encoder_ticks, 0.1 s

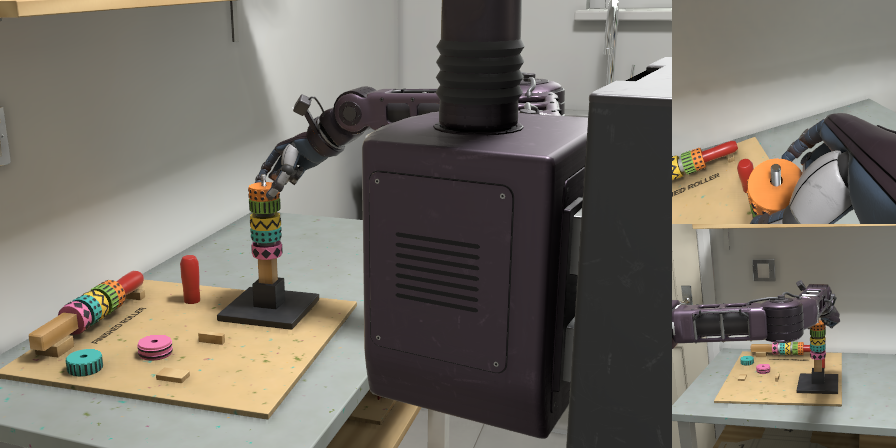R joints 97 79 -99 84 91 -35 55, 571 -427 217, 37 52 -77, 81 -59 0, 36, tips 12 6 104, 12 72 106, 5 38 52, -8 35 47, -18 35 43. Torso joints 662. Base. Camera -188 607 541, 50 -82 -29, -86 -51 -2
3147,2944,919,2999,3085,1646,2671,36,12,6,104,12,72,106,5,38,52,-8,35,47,-18,35,43,662,0,0,2048

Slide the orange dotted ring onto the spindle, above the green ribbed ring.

3148,2944,919,3000,3085,1646,2672,37,12,6,104,12,72,106,5,38,57,-8,35,50,-18,34,46,662,0,0,2048
